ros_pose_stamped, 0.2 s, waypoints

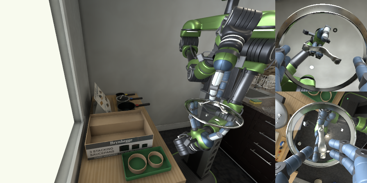R 504 298 595, 0 -1 -100, -94 -35 0, 30, tips 0 -24 145, 12 23 147, -12 23 147. L 504 300 516, 0 1 100, 0 100 -1, 122, tips 0 72 147, 12 -67 149, -12 -68 149. Base. Camera 923 515 768, -44 -80 -40, -88 47 3
right_pose: {position: {x: 0.5044, y: 0.2983, z: 0.5947}, orientation: {x: 0.822, y: -0.569, z: 0.001, w: 0.003}}
right_gripper: {position: 0.0300}
right_thumb: {thumb_x: 0.0000, thumb_y: -0.0240, thumb_z: 0.1452}
right_index: {index_x: 0.0115, index_y: 0.0229, index_z: 0.1465}
right_middle: {middle_x: -0.0115, middle_y: 0.0233, middle_z: 0.1470}
left_pose: {position: {x: 0.5038, y: 0.2998, z: 0.5161}, orientation: {x: -0.003, y: 0.002, z: 0.000, w: 1.000}}
left_gripper: {position: 0.1220}
left_thumb: {thumb_x: 0.0000, thumb_y: 0.0719, thumb_z: 0.1467}
left_index: {index_x: 0.0115, index_y: -0.0668, index_z: 0.1489}
left_middle: {middle_x: -0.0115, middle_y: -0.0676, middle_z: 0.1486}
base: {forward: 0.0000, left: 0.0000, turn_left: 0.000}

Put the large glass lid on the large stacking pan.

right_pose: {position: {x: 0.5033, y: 0.3010, z: 0.5688}, orientation: {x: 0.822, y: -0.569, z: 0.001, w: 0.002}}
right_gripper: {position: 0.0305}
right_index: {index_x: 0.0115, index_y: 0.0230, index_z: 0.1464}
right_middle: {middle_x: -0.0115, middle_y: 0.0234, middle_z: 0.1469}
left_pose: {position: {x: 0.5036, y: 0.2996, z: 0.5174}, orientation: {x: -0.002, y: 0.002, z: 0.000, w: 1.000}}
left_gripper: {position: 0.1261}
left_thumb: {thumb_x: 0.0000, thumb_y: 0.0985, thumb_z: 0.1312}
left_index: {index_x: 0.0115, index_y: -0.0902, index_z: 0.1381}
left_middle: {middle_x: -0.0115, middle_y: -0.0903, middle_z: 0.1380}
